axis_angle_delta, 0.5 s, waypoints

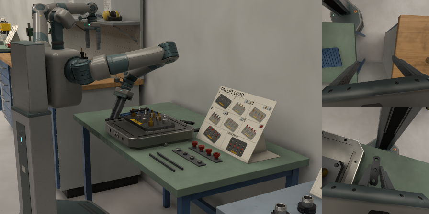R 314 -120 61, -47 2 -88, 4 100 0, 30. L 540 470 393, 0 0 -100, 0 100 0, 128. Base. Camera -980 -2135 703, 61 75 -24, 78 -63 0

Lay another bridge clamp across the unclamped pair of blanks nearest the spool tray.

right position: 3.0 -12.9 11.2; rotation: -0.03 0.00 -1.00 5.5; gripper: 2.0
left position: 0.0 -0.1 0.1; rotation: 0.74 -0.67 -0.09 0.1
base: 0.0 0.0 0.0
